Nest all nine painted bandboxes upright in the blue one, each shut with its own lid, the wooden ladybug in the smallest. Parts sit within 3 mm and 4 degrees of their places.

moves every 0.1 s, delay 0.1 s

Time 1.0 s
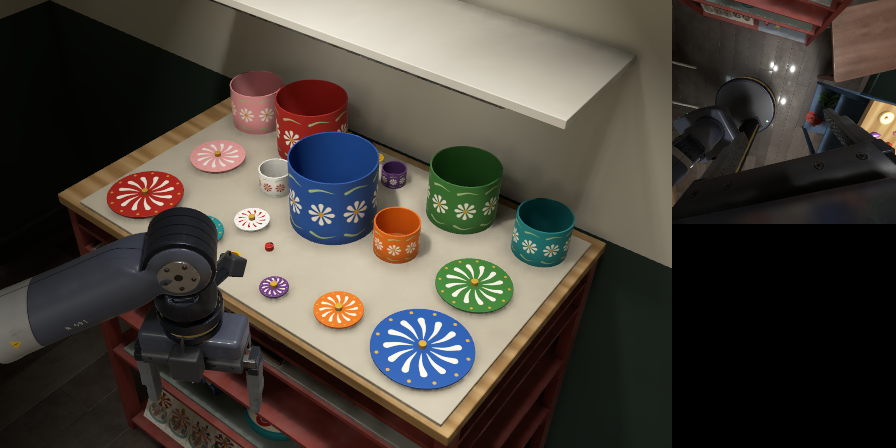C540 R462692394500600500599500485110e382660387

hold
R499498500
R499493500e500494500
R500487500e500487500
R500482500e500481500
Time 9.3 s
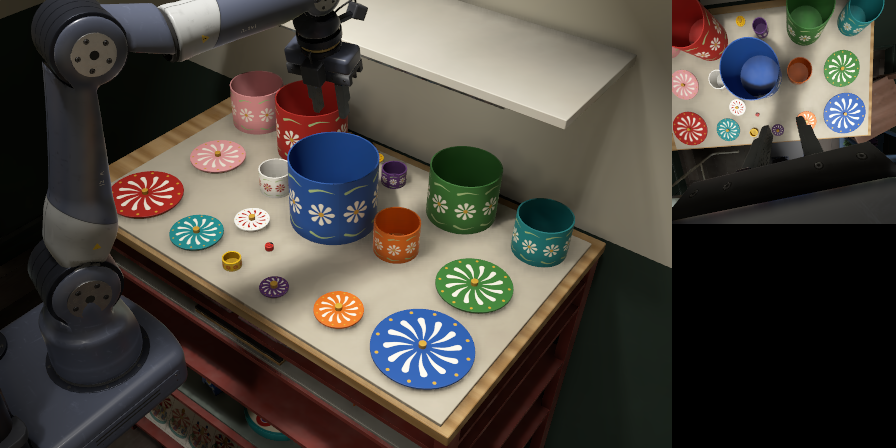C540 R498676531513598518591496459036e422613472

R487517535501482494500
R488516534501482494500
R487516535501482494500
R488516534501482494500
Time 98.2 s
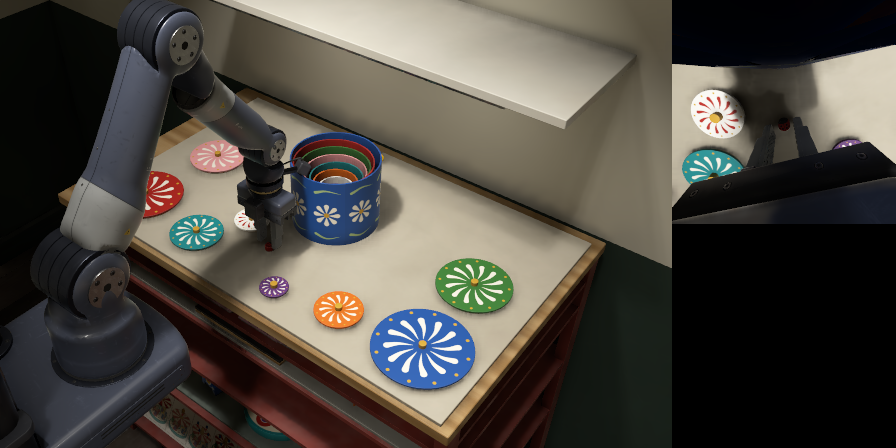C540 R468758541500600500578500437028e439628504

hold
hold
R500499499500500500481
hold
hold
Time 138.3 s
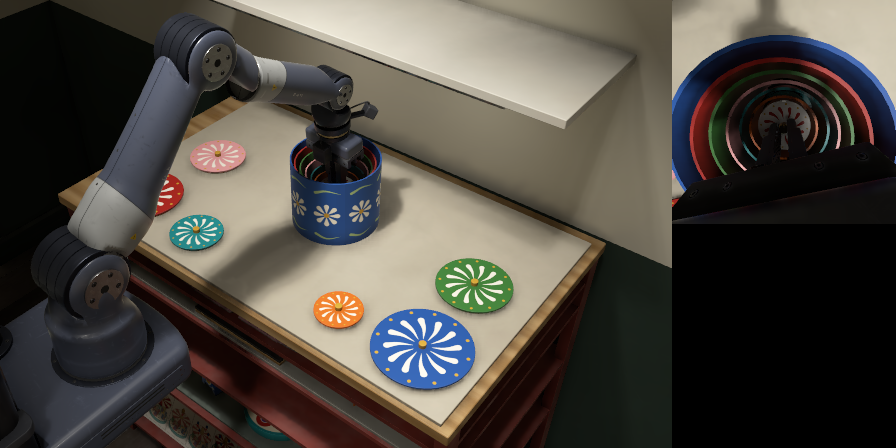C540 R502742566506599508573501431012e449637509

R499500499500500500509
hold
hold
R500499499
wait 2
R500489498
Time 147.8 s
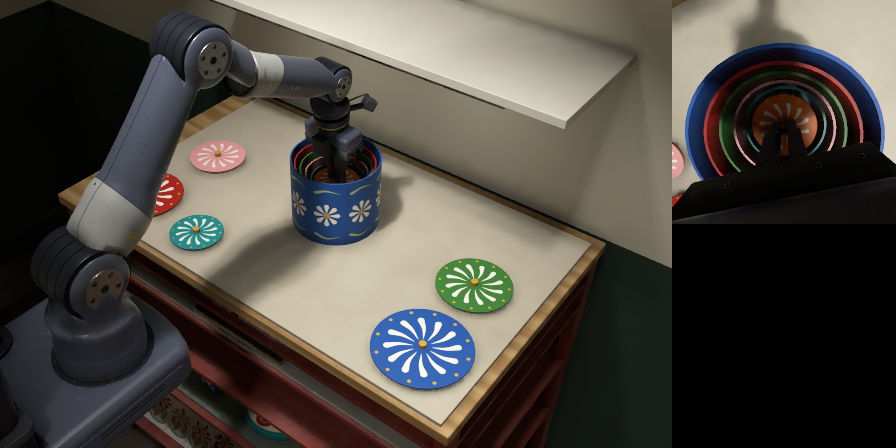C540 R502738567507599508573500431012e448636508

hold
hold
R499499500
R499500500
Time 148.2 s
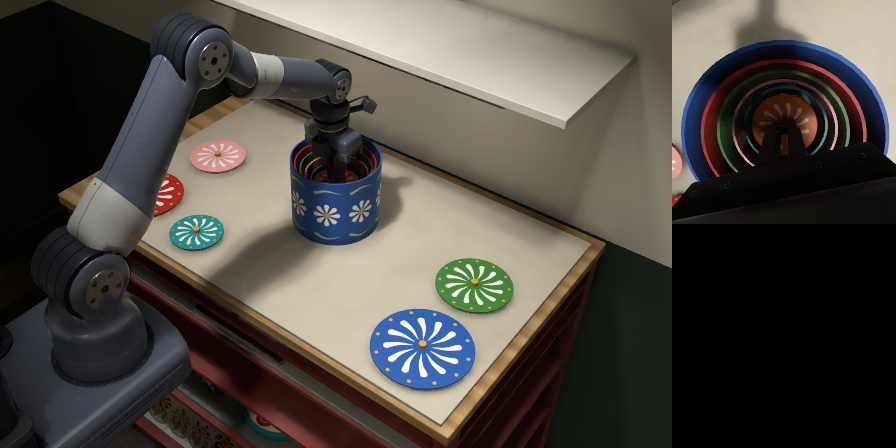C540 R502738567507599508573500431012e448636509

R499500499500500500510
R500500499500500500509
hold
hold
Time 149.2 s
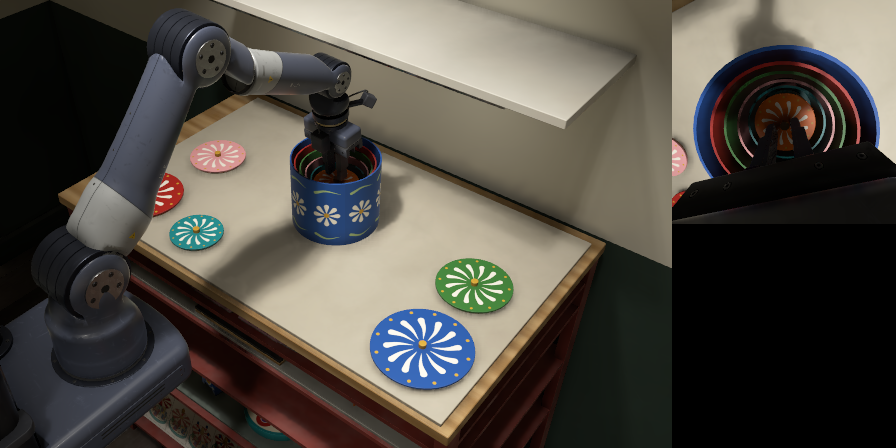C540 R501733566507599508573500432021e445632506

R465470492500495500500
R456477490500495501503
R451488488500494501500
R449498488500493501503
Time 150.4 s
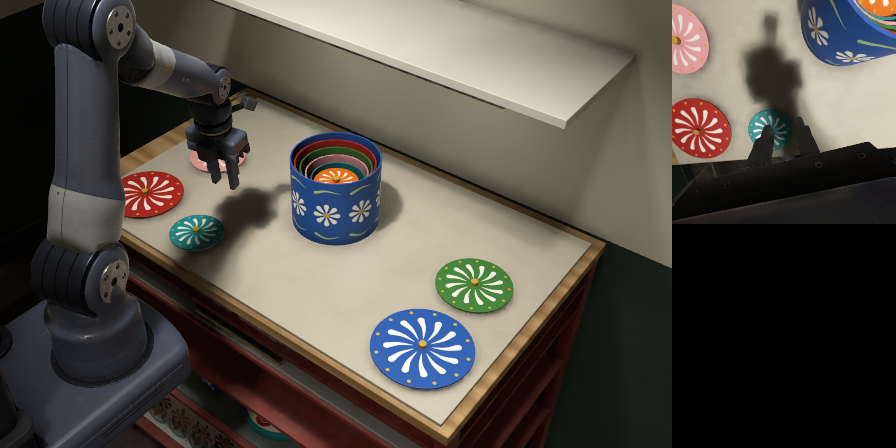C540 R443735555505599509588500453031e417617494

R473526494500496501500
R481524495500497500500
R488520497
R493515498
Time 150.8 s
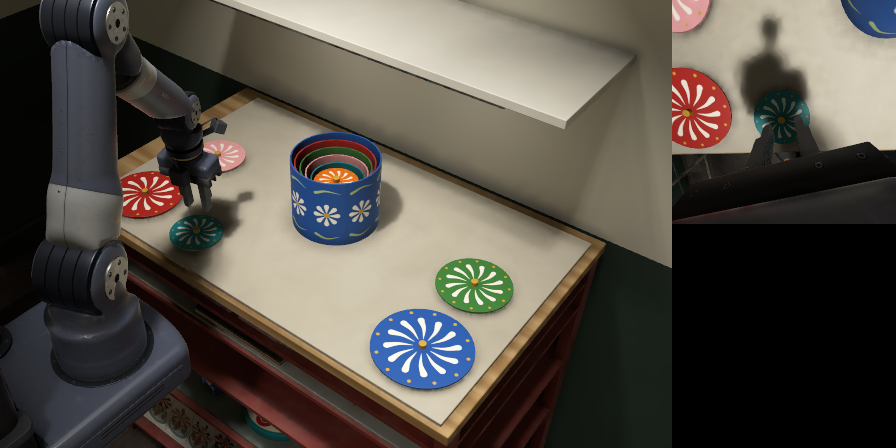C540 R432746552504599509591500459031e416619500

R498509499
R500504499
hold
hold
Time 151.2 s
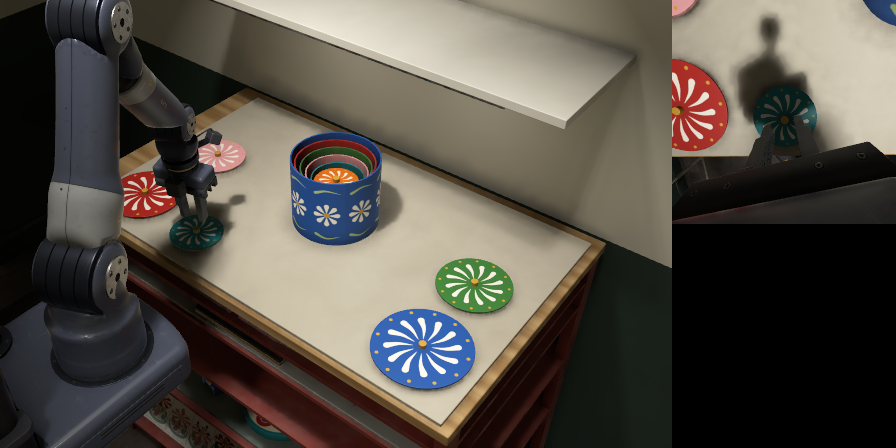C540 R431750552504599509591500458031e416621502

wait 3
R501500500
hold
R501500499
hold
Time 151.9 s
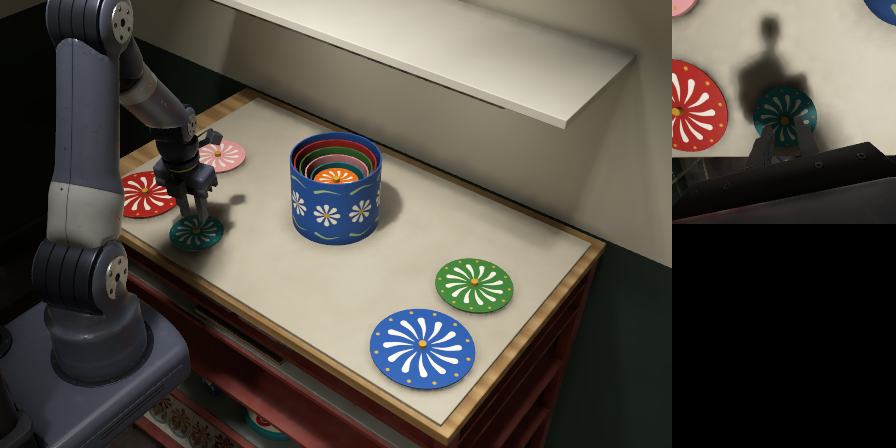C540 R431750552504599509591500458031e416621502

hold
R500511499
R499521499500500500493
R499522499
R500515499
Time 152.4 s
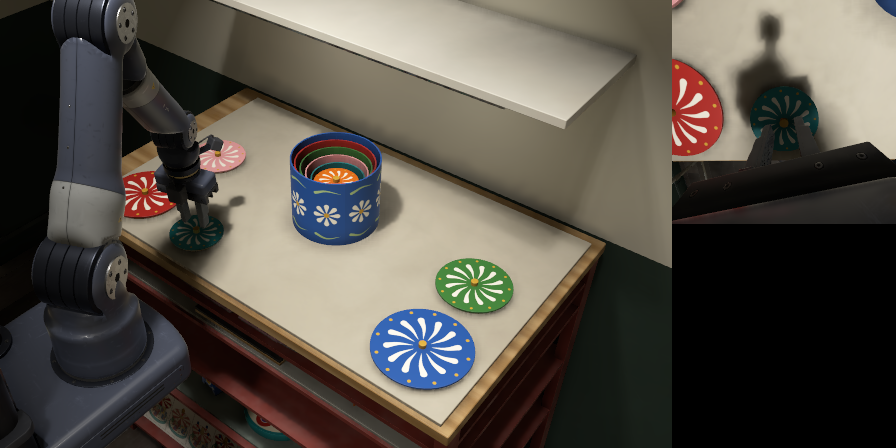C540 R431755552504599509591500458028e417623506

R501508499
hold
hold
R500499499500500501483
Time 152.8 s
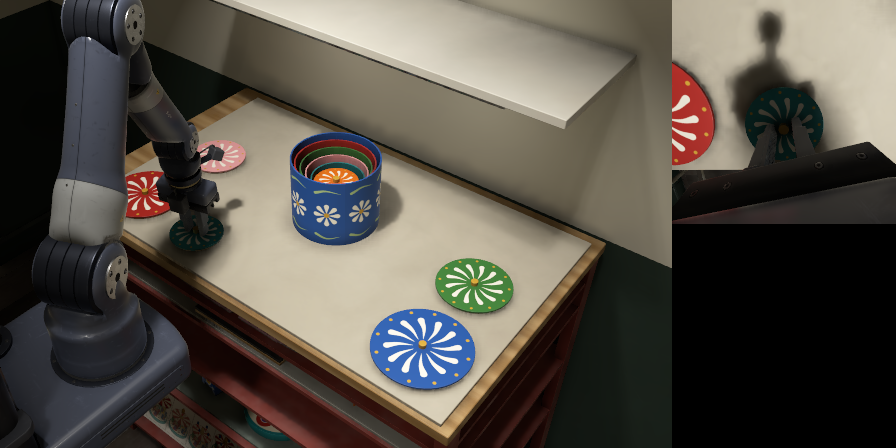C540 R431759552504599509591500458024e418625510

hold
hold
hold
hold
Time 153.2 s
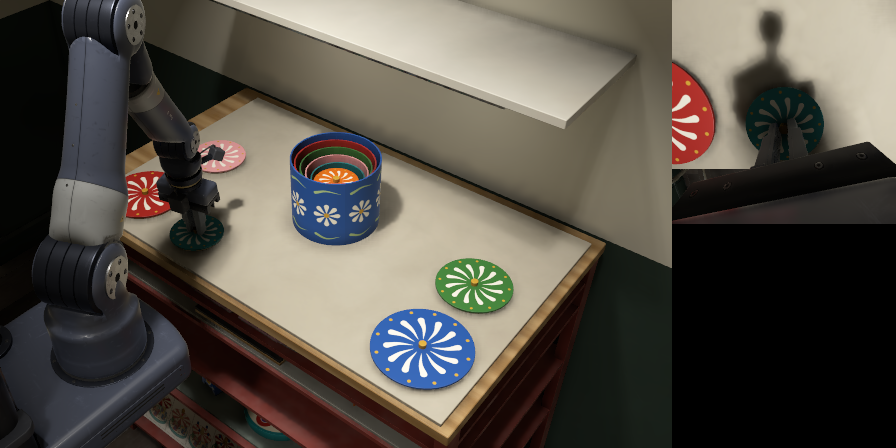C540 R431759552503600509591501458013e418625509

hold
R502489501
R505478503
R511468506500501499500
R517461510
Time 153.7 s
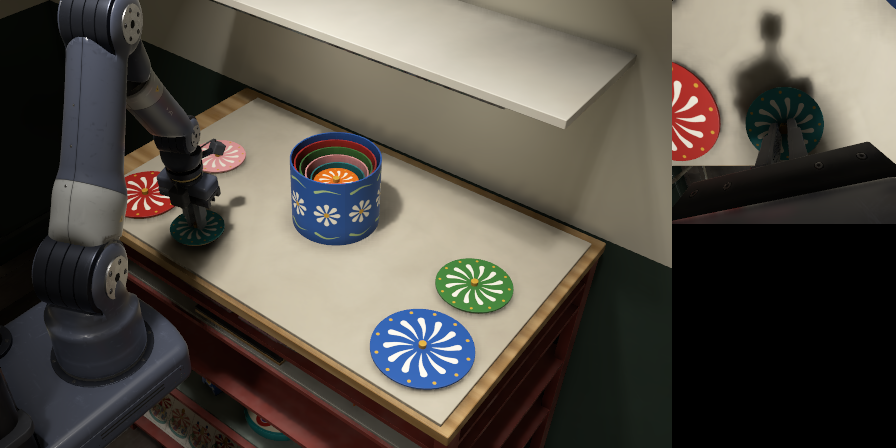C540 R432755553503600509591501458012e418623506

R522458513500502499500
R526460515500503498500
R530462515500503498500
R533462515500504498500
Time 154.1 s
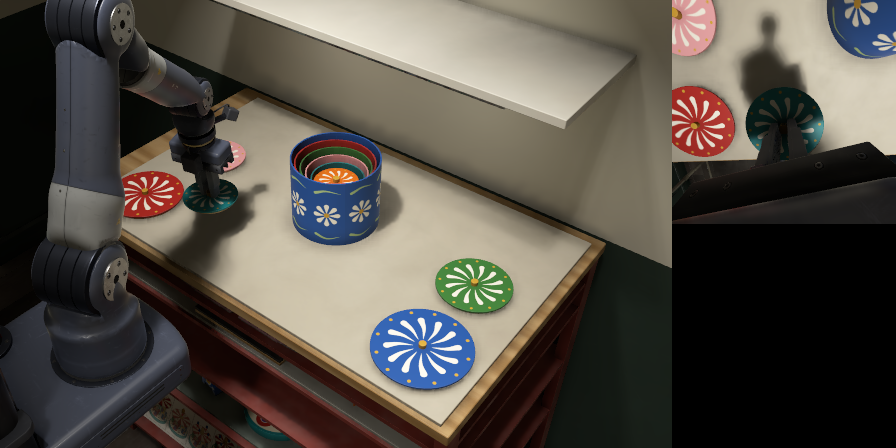C540 R442736559506599509589499455012e418618496

R536465512500504498500
R539468510500504499500
R543472508500505499500
R545478506500506499500
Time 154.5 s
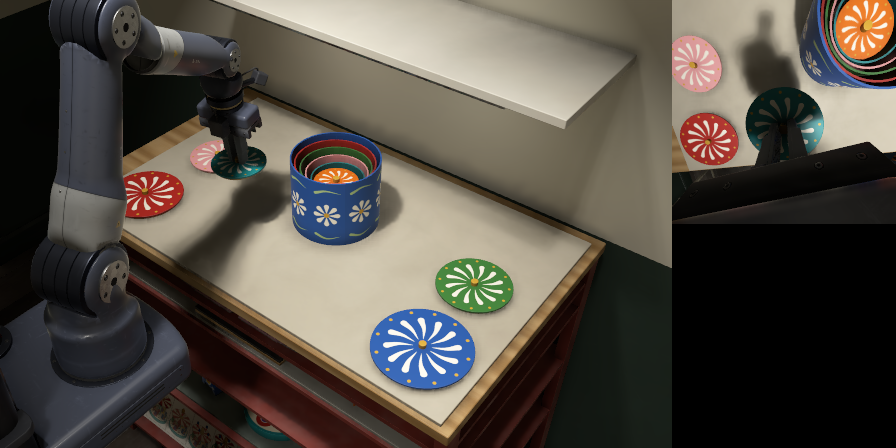C540 R458721565508599509587498450012e422619495

R548486504501506500500
R550493502501506501500
R551501500500507501500
R549506499500507501500
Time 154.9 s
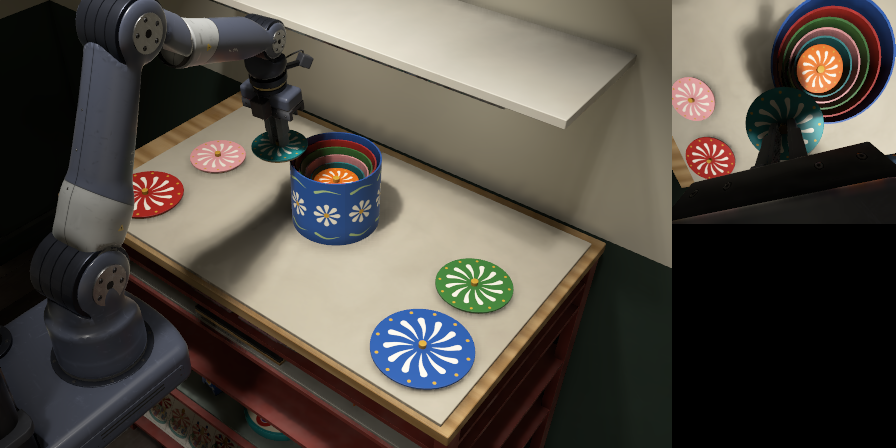C540 R480716567508599508582499442012e432623499

R545513498501507501500
R539518498501507501500
R529521499500505501500
R519522499500504501500
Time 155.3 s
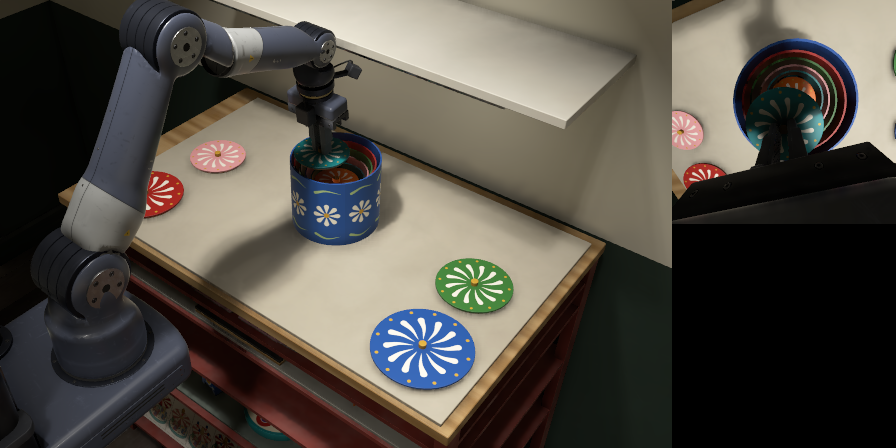C540 R498722566506600508575501434012e444631504

R511519499
R505514499
R502508499
R500504499
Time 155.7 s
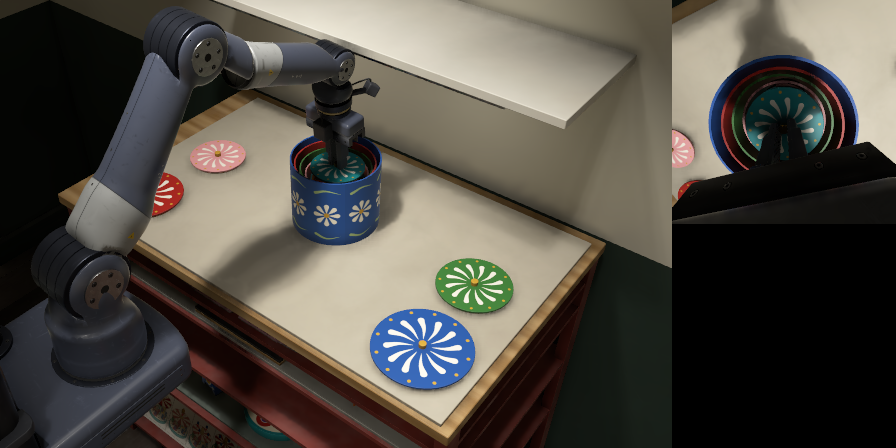C540 R503730566506600508573501432012e447634507

hold
R499499499500501500500
hold
hold
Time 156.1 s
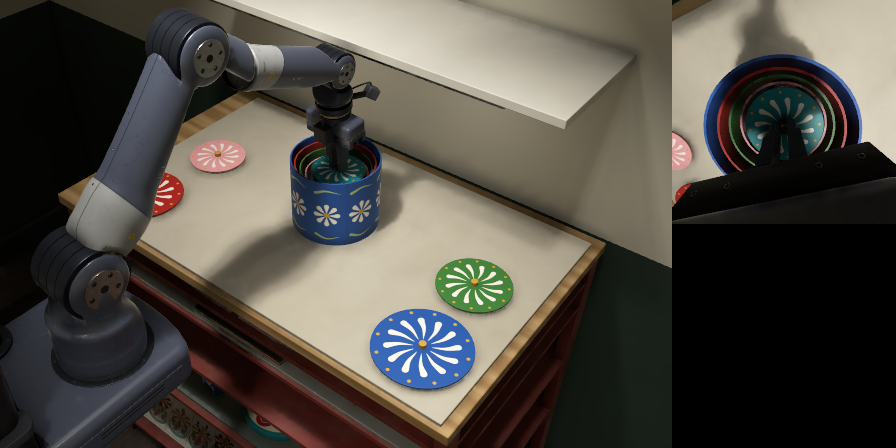C540 R503731566506600508573501431012e447634507

hold
hold
R499499499
hold
R499499499
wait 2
R499500499
R499503499
R499505499
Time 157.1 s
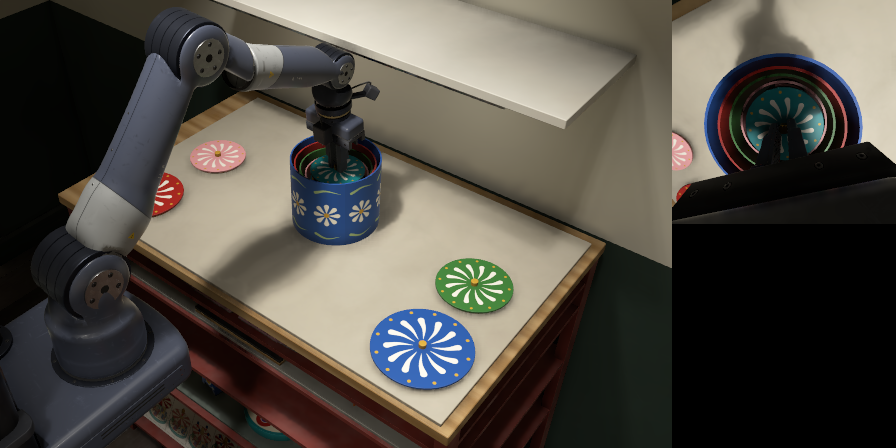C540 R502731566506600508573501431012e447634507

R500505499
R500504499
R500505499
R499505499
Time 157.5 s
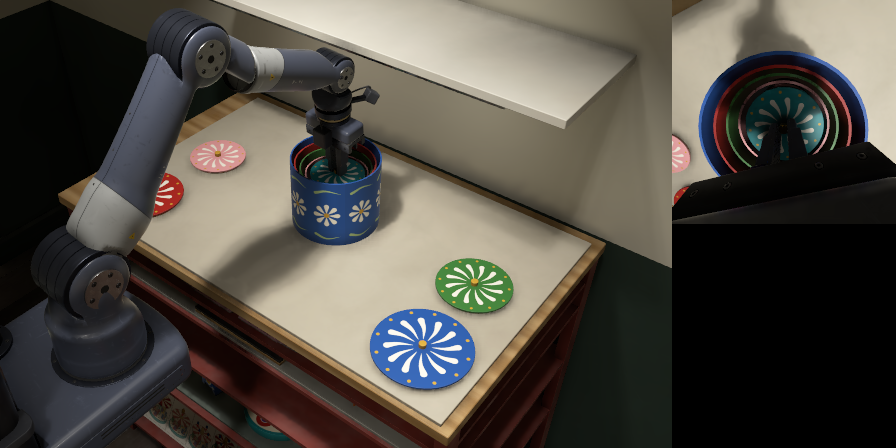C540 R502733566506600508573501431012e448635507

R499504499
R500502499
R500501499
R499501499500500500510
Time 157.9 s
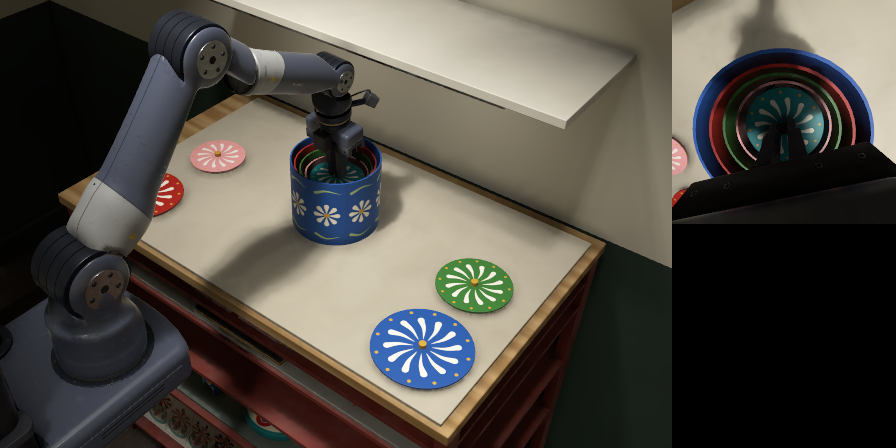C540 R502735566506600508573501431013e448635508

R499500499500500500509
hold
R500499499
hold
hold
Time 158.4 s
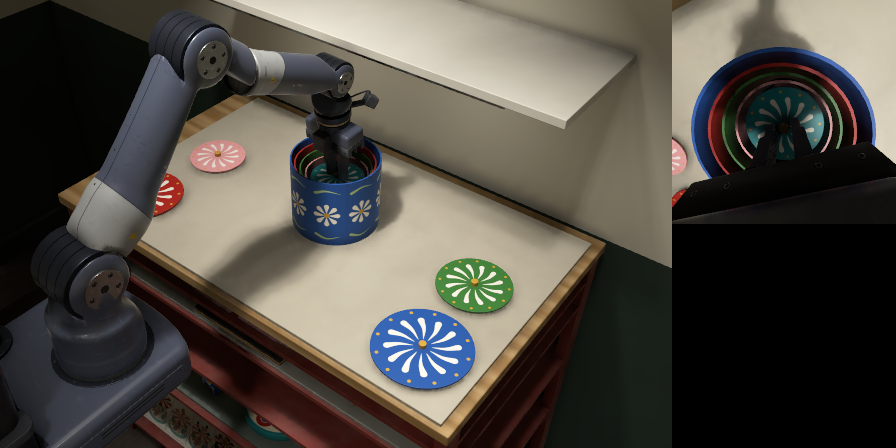C540 R502735566506600508573501431022e448635508

R498489499
R495477501
R487471506501499499500
R477472512501497499500
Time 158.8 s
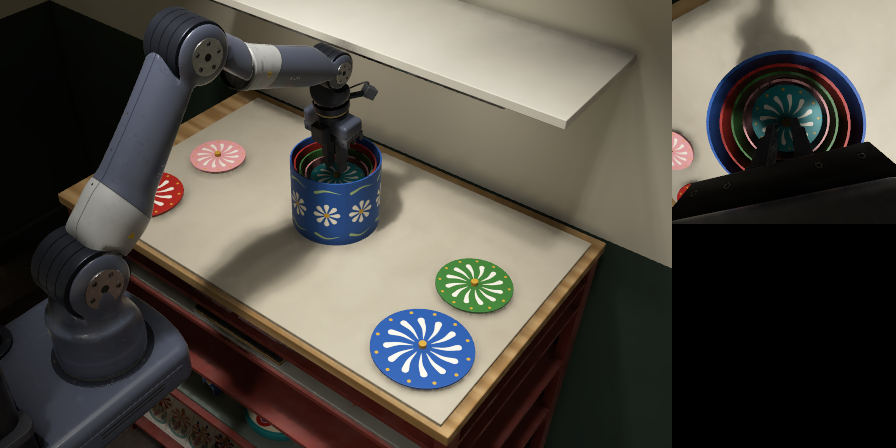C540 R500728568506599508573501432022e445632506

R467477519500496499500
R461484526500496500500
R459492530500496500500
R458498531500495500506
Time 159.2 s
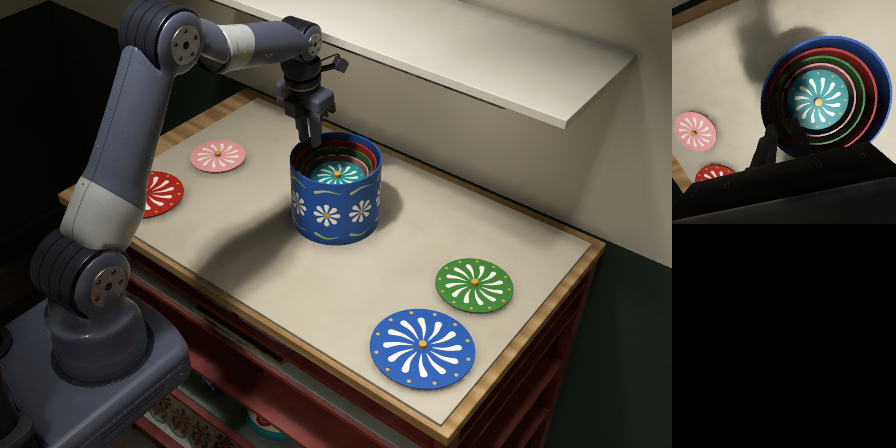C540 R484721578507599509577500436022e436630508

R458505531500495500500
R459510531500495501509
R461513531500496501500
R460515531500495500500
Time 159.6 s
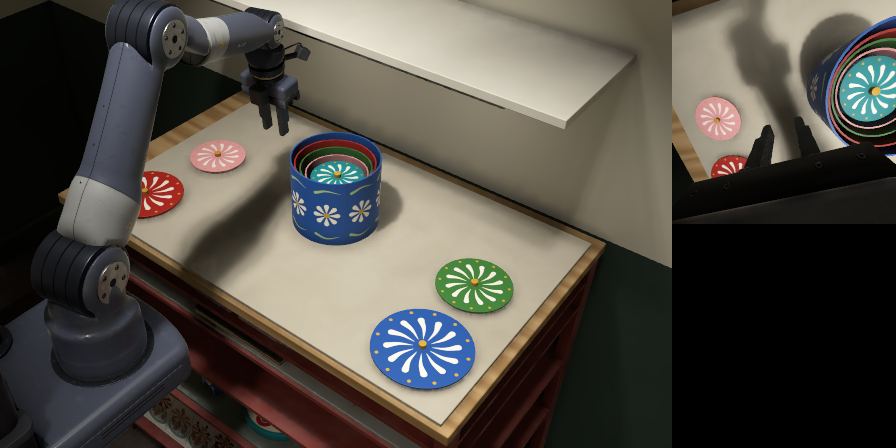C540 R469724591506599508581500441032e432632514

R462516530501495500500
R462518530501496500500
R463519530500496500500
R464520529500495500500
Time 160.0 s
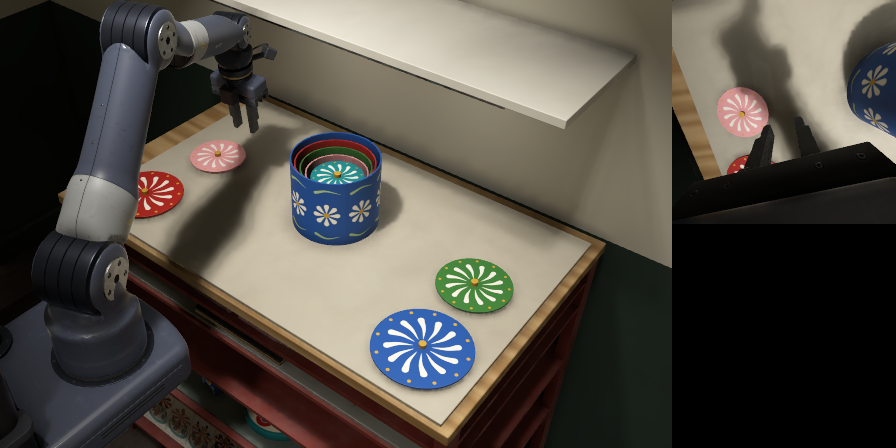C540 R450733606506599508585500448032e424640527

R467522527501496501500
R471524524501497501500
R477524518501497500500
R484522513
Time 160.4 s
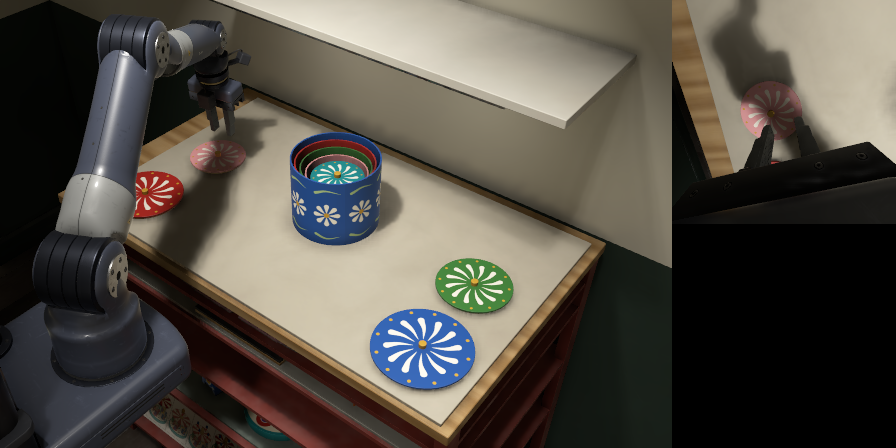C540 R437743617505599509588500452032e420650536

R491518508501499500500
R495514503500499500500
R498508500
R500503499
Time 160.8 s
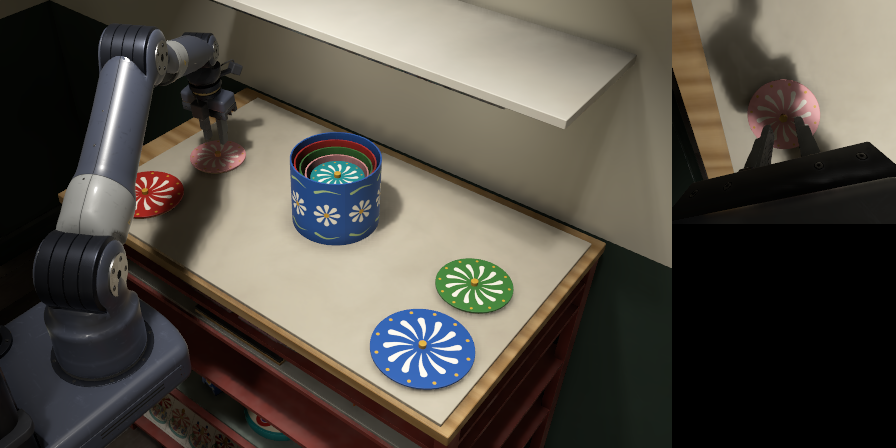C540 R434750620505599509589500454032e419654539

R500500499
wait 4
R501498498
hold
R501499499
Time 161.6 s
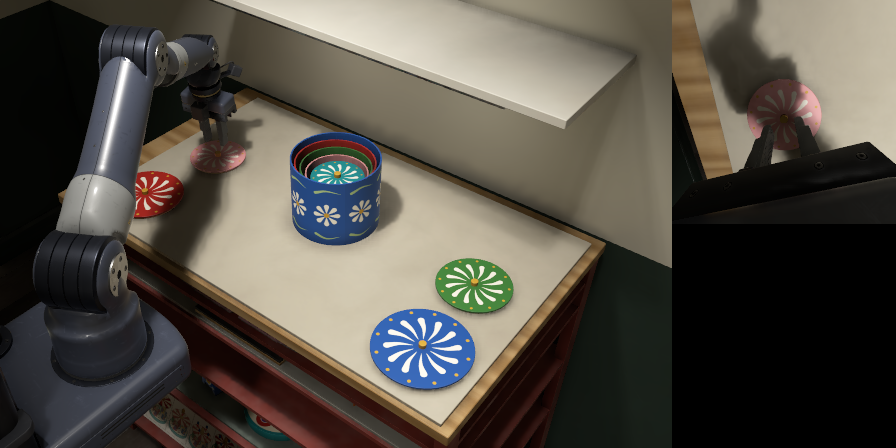C540 R434750620505599509589500454032e419654539

hold
hold
R500510499
R499521499500500501493
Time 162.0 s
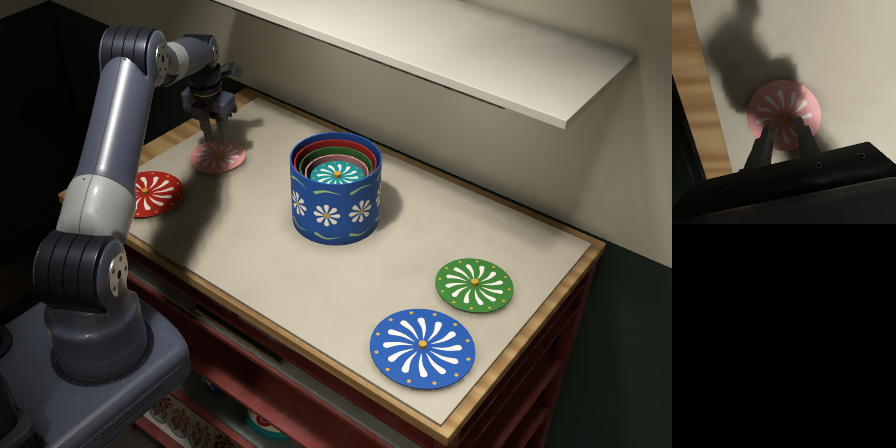C540 R435750620505599509589500454032e419655540

R499522499
R500515499
R500507499
R500502498
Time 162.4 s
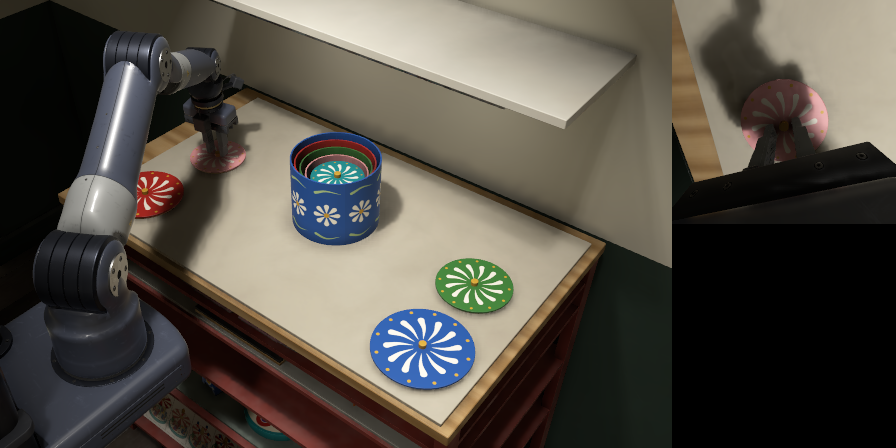C540 R434759620504600509589501453025e419659542

hold
R500499499501500500482
hold
hold
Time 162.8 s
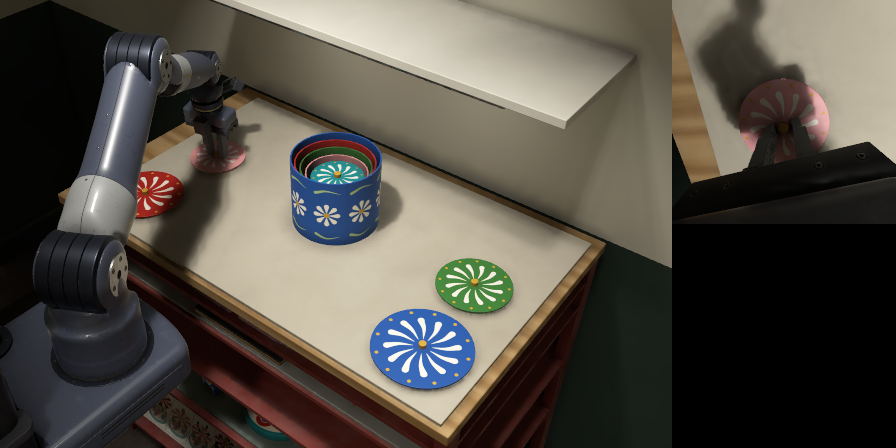C540 R434759620504599510589501453025e419659541

hold
hold
hold
hold
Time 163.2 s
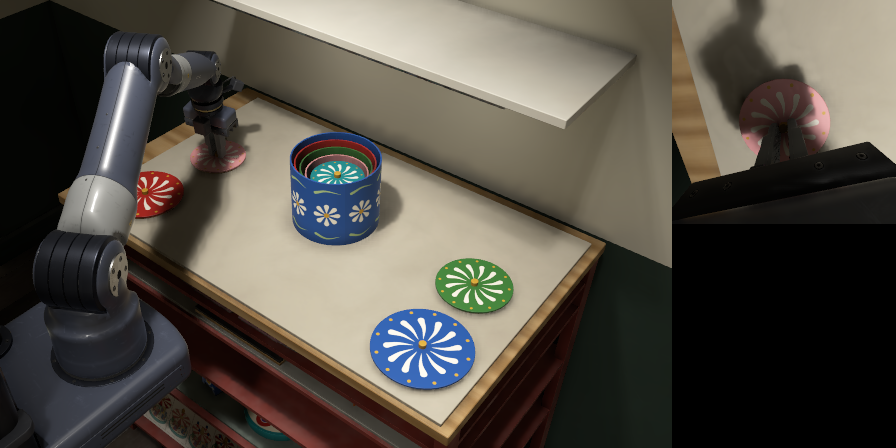C540 R434759620504599510589501453013e419658541

hold
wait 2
R503488497
R507476494
R513465488500502499500
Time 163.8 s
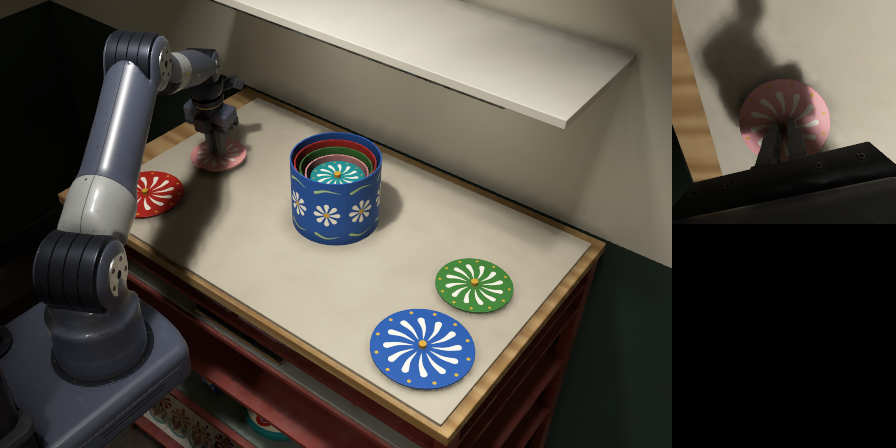C540 R436755619504599510589501453012e420655540

R520461482500503499500
R526459478500503499500
R530461475500504499500
R532463473500504499500
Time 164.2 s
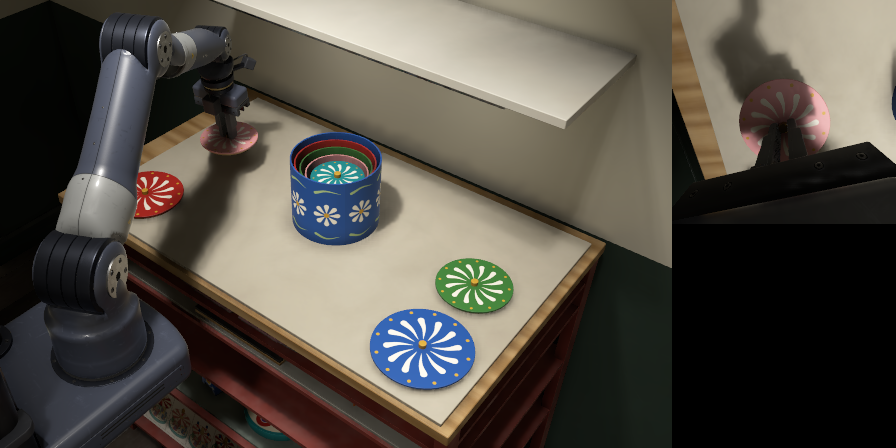C540 R446738611506599510586500449012e423644530

R534465472499504499500
R535466471499504499500
R536468470500505499500
R537472469500505500500
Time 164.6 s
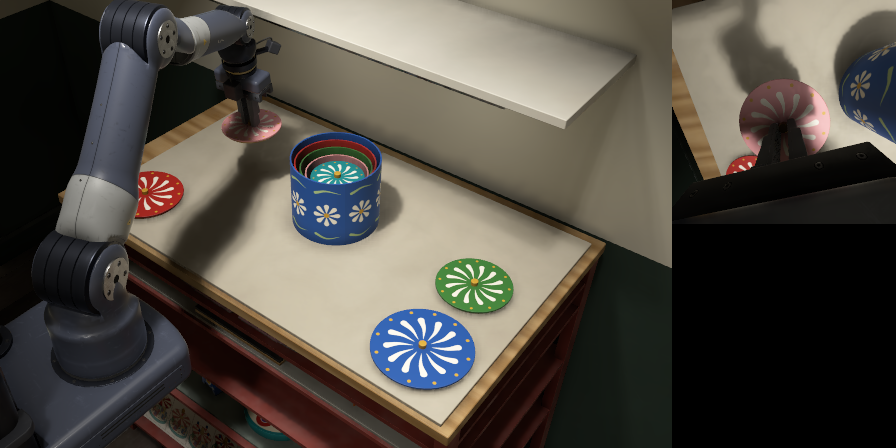C540 R459725600508599509583499445012e426636522

R538476468500504500500
R540482466500504500500
R541488466500505500500
R542495466500505501500
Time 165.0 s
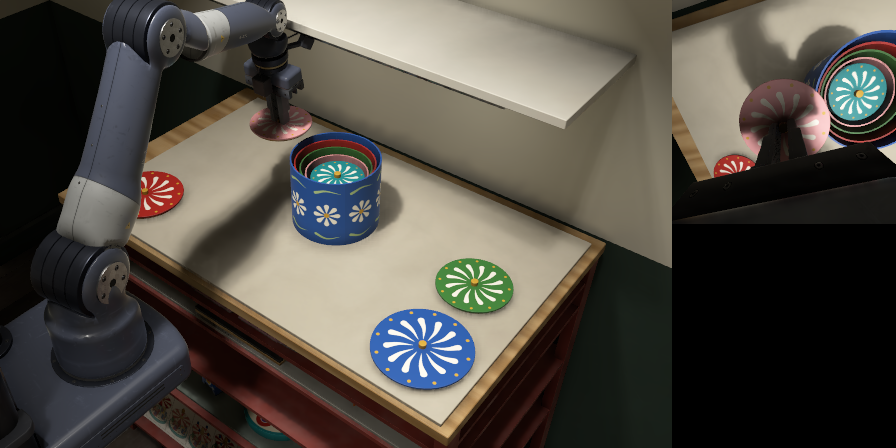C540 R478716585508599509579499438012e433629510

R541500466500504501500
R539506467500504501500
R536512470500504501500
R530518476500503500500
